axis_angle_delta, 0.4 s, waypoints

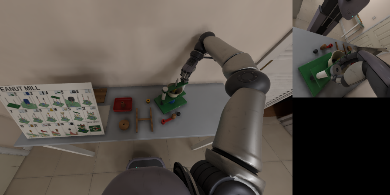R 518 -256 182, -1 -1 -100, -64 77 0, 20, tips 13 20 104, 20 54 105, 5 52 105, -9 37 47. Base. Head -4 54. Camera 124 -7 571, 59 -4 -81, -7 -100 0

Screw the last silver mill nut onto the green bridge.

position: 0.0 -0.1 -0.1; rotation: -0.02 -0.01 -1.00 46.5; gripper: 0.5; thumb: 0.2 1.7 -0.5; index: -0.2 -1.1 -0.3; middle: -0.1 -0.5 -0.2; ring: 0.0 0.0 0.0
